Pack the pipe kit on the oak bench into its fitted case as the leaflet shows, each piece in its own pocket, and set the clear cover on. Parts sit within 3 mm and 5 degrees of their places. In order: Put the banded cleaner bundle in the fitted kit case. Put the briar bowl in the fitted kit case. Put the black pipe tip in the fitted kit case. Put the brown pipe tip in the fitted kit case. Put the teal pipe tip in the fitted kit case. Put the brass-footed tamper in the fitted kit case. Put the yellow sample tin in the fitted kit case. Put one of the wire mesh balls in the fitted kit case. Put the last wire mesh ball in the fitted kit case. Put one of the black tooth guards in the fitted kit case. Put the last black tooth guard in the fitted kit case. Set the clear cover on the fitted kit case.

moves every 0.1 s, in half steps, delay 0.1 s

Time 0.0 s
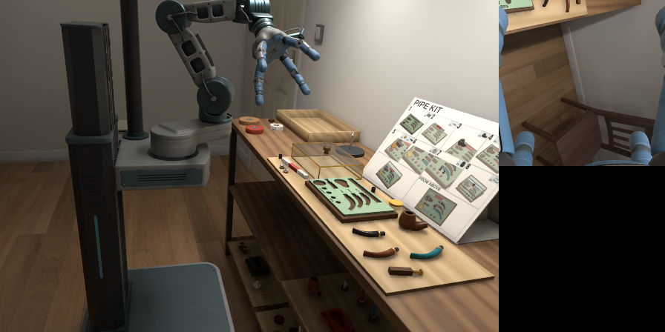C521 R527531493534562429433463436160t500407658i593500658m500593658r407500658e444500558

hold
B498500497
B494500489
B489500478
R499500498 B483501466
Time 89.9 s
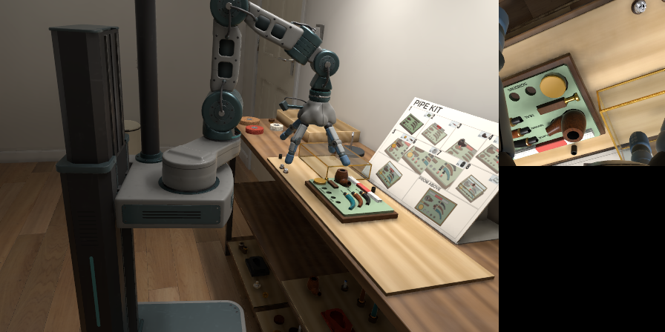C521 R553587513500600500577500563160t500407658i624500638m500593658r376500638e489491512

R497500503t500507500m500493500e495506513
R492500512501500497500t500512500m500488500
R482500523504500494500t500510499
R480498529506500489500t500510499m500490499
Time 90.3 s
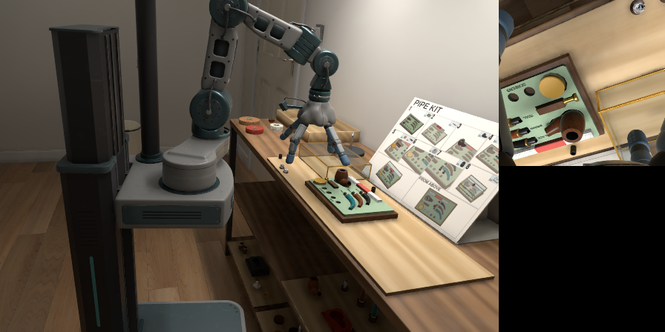C521 R553587514500600501577499563154t500414658i624500638m500587658r376500638e487492514

R481500530509502485500t500510499m500490499
R475502533512500477500t500512500m500489500
R474502536516500473500t500512500m500488500
R472502536515500476500t500512500m500488500
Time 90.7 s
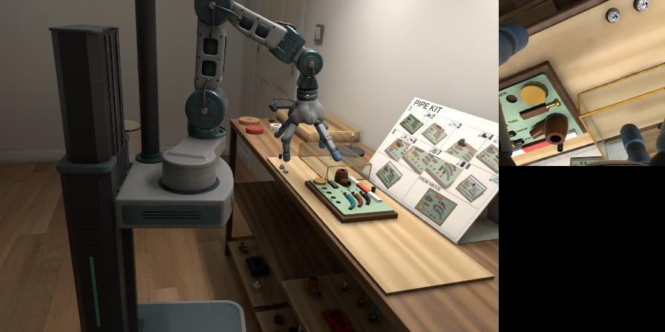C521 R549587521512599507577487563127t500428657i624500638m500574657r376500638e476491515

R476504535512500482500t500512500m500488500
R480510533501500497500t500512500m500488500
R481512530491500515500t500512500m500488500
R483516532487500521500t500512500m500488500
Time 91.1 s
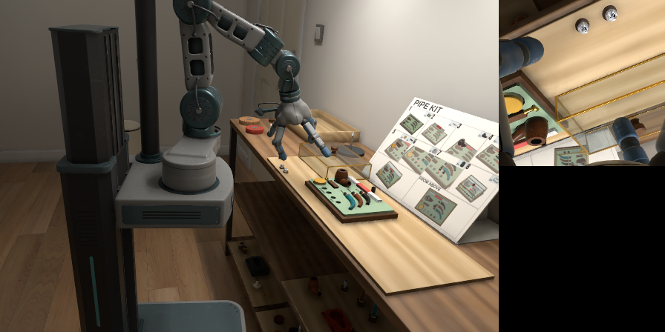C521 R544588529524596514574473561098t500443657i624500638m500560658r376500638e465491515

R484516529489500520500t500512500m500488500
R486516524490500517500t500512500m500488500
R491516519492500512500t500512500m500488500
R493516514495500509500t500512500m500487500
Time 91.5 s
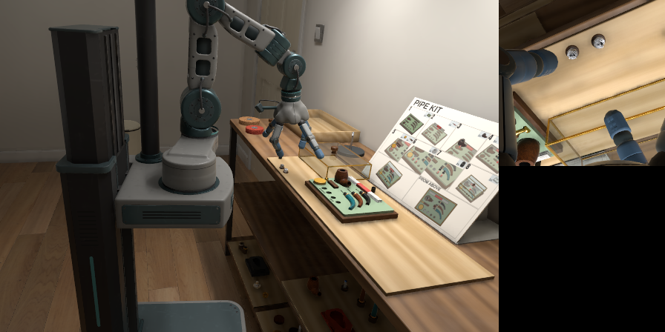C521 R540592534509599506577489562068t500459658i624500638m500546658r376500638e473491516

R492516512497500508500t500512500m500488500
R493518510496500506500t500512500m500487500
R495516509496500506500t500505500m500487500
R495514509498500505500t500504500m500494500
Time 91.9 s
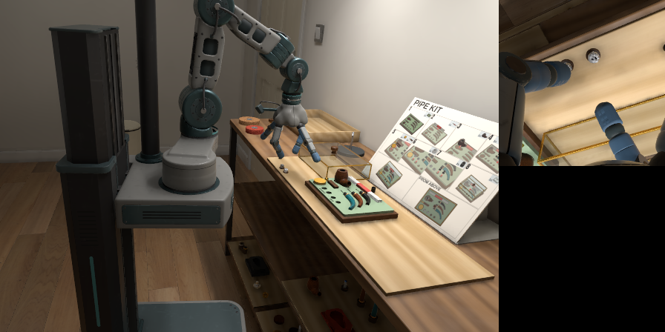C521 R538596537504600502578496562038t500474658i624500638m500531658r376500638e478492518

R497514508498500505500m500495500
R498512505t500504499i498500502m500497498r501500501
R499508503t500501499i500500499m500498499r500500499
R498506501t500501500i501500499m500499500
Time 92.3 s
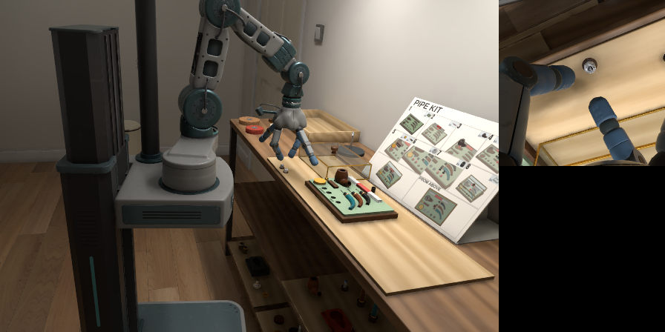C521 R537599539500600500578500562025t500478657i623500639m500523657r376500639e481492519

R498506501t500499501r499500499
R500506500
R500504500
R500504500
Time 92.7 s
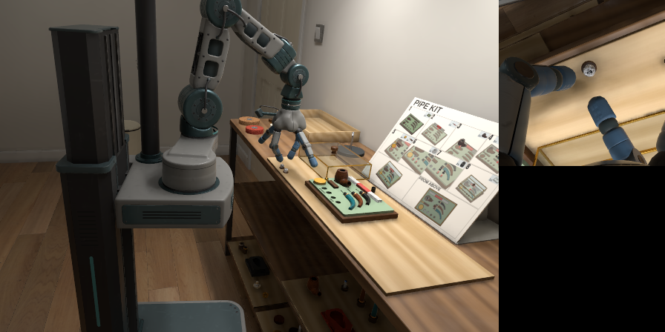C521 R537600539500600500578500562025t500478658i624500638m500522657r376500638e482492520

hold
R500504500
R500504500
hold
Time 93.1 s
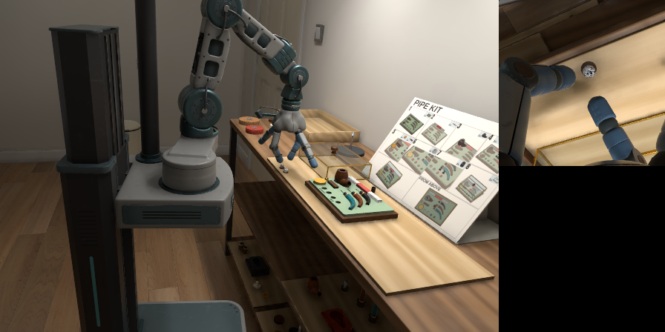C521 R537601539500600500578500562025t500478658i624500638m500522657r376500638e482493520

R500502500
R500504500
hold
hold
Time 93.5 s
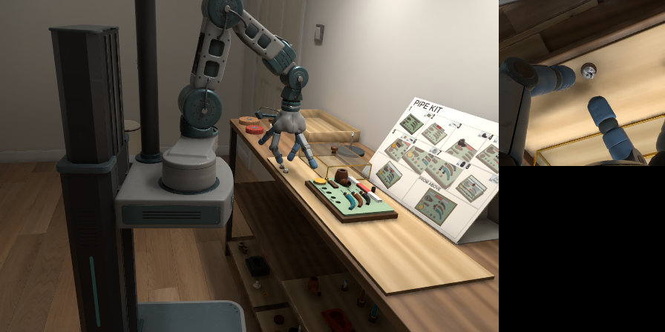C521 R537601539500600500578500562025t500478658i624500638m500522657r376500638e483493520

R500500500
R500502500
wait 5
R500502500
hold
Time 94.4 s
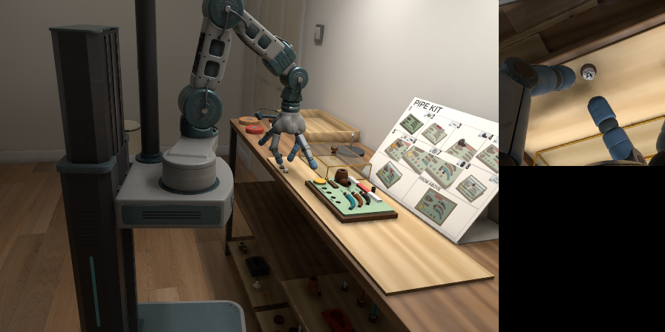C521 R537602539500600500578500562025t500478658i624500638m500522657r376500638e483493520

hold
hold
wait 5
R494512505
R490522511
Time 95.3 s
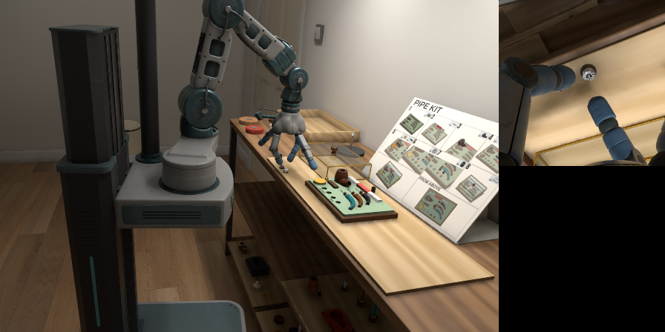C521 R537602539500600500578500562025t500478658i624500638m500522657r376500638e483493520

R492526512
R496522506e509508511
R498512501500500500500e503508507
hold
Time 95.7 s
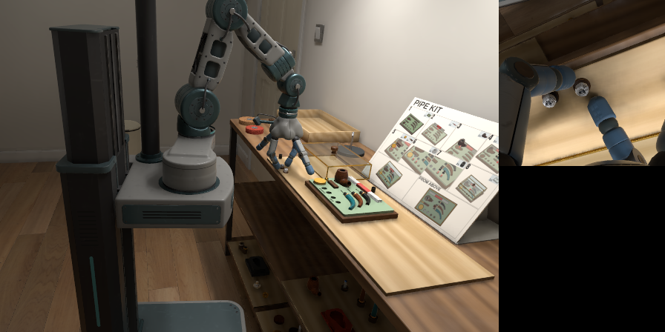C521 R536607541500600500578500563025t500478658i624500638m500522657r376500638e485494522

hold
Rt500506500m500495500
hold
Rt500502499m500495500
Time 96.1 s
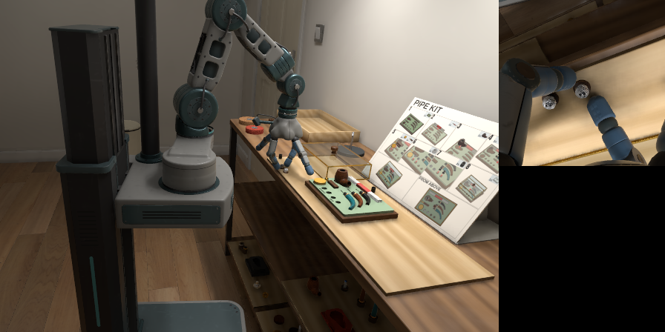C521 R535607541500600500578500563021t500480659i624500638m500520658r376500638e485494522

Rm500495500
Rt500500499m500495500
Rm500495500
R502502499m500494499
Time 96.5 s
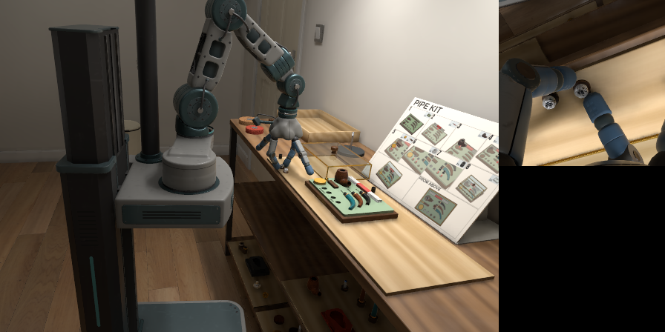C521 R535607541500600500578500563016t500480658i624500638m500515658r376500638e485494522

Rm500495500
Rm500495500
Rm500495500
Rt500504498i498500501m500497498r501500501
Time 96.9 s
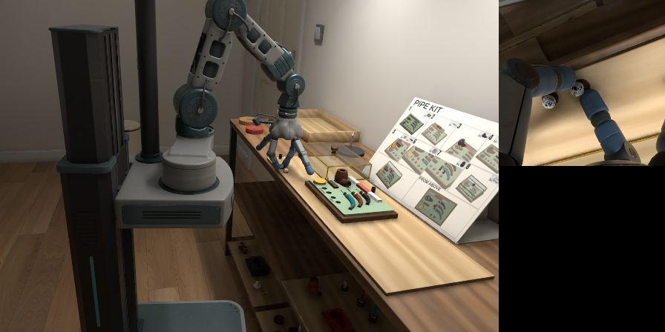C521 R536607541500600500578500563013t500479658i624500638m500510658r376500638e485494522

Rt500505498i496500504m500496497r504500503
Ri495500504r505500504
Rm500496498r505500504
Ri496500503r503500503
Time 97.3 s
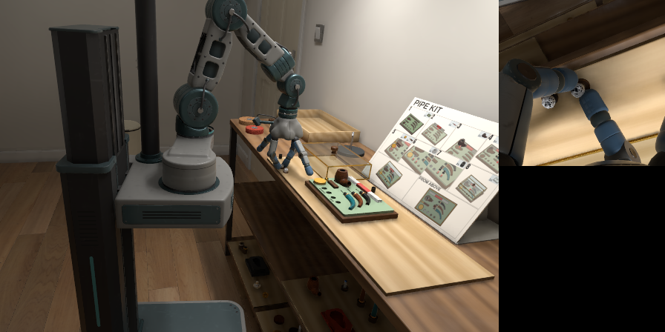C521 R536607541500600500578500563010t500481657i620500641m500510657r380500641e485494522

hold
hold
R499498498
R499496498
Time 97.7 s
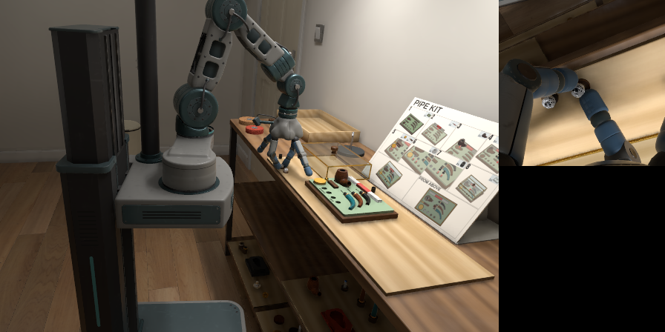C521 R536607541500600500578500563010t500481657i618500643m500510658r382500643e485494522

R500492500
R500486500
R502476499
R505466491
